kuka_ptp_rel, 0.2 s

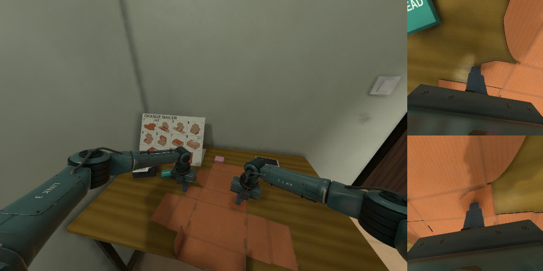R joints 73 20 -94 71 -97 68 -123, 525 -65 20, 1 16 -99, -11 -98 -17, 0. L joints 77 27 -101 65 86 -70 33, 555 193 12, 0 1 -100, -10 -99 -1, 0. Torso joints 399. Base. Head 11 29. Camera 116 17 573, 86 16 -49, 18 -98 0

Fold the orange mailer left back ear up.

R: PTP_REL {A1 0.04, A2 0.10, A3 0.00, A4 0.19, A5 -0.02, A6 0.01, A7 0.09}
L: PTP_REL {A1 1.24, A2 0.58, A3 0.11, A4 1.51, A5 0.32, A6 -1.04, A7 0.72}
